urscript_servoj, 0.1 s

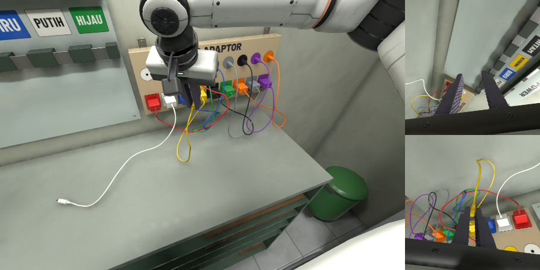R joints 115 28 -99 100 85 -96 104, 528 -160 239, 39 -26 -88, 56 83 1, 11. L joints -27 52 39 121 -72 37 83, 488 360 246, 86 -50 -12, 37 45 81, 40. Torso joints 372. Base. Head -22 43. Camera 147 -31 496, 68 -27 -68, -38 -93 0
servoj([2.0062, 0.4887, -1.7265, 1.7493, 1.4770, -1.6731, 1.8065]) # right
rq_move(233) # right
servoj([-0.4780, 0.9160, 0.6804, 2.1086, -1.2494, 0.6467, 1.4557]) # left
rq_move(176) # left
set_torso([0.372])
set_base([0.000, 0.000, 0.0000])
set_head([-0.3850, 0.7521])

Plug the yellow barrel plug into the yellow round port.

servoj([2.0535, 0.4652, -1.6740, 1.6598, 1.5008, -1.6228, 1.5407]) # right
rq_move(254) # right
servoj([-0.4777, 0.9191, 0.6807, 2.1084, -1.2498, 0.6460, 1.4590]) # left
set_torso([0.371])
set_base([0.000, 0.000, 0.0001])
set_head([-0.3839, 0.7521])
